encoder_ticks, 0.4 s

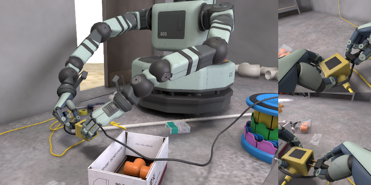R joints 82 5 29 37 -16 -15 7, 681 -27 95, -7 69 -72, 100 1 -9, 10, tips 11 24 105, 12 55 106, 6 37 54, -9 36 48. L joints 62 19 109 50 31 7 -66, 669 49 94, 0 -60 -80, -100 -1 1, 36, tips 15 -21 104, 17 -70 107, 3 -69 106, -10 -64 102. Torso joints 19. Camera 1105 563 382, -77 -59 -25, -61 79 1
2978,2111,2381,2472,1862,1872,2133,10,11,24,105,12,55,106,6,37,54,-9,36,48,2757,2268,3287,2621,2399,2122,1292,36,15,-21,104,17,-70,107,3,-69,106,-10,-64,102,19

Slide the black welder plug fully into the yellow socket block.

2977,2105,2382,2472,1864,1875,2134,0,14,39,101,15,39,102,6,37,53,-9,36,47,2757,2268,3288,2621,2400,2121,1293,21,17,-55,89,17,-54,105,4,-46,100,-10,-64,102,19
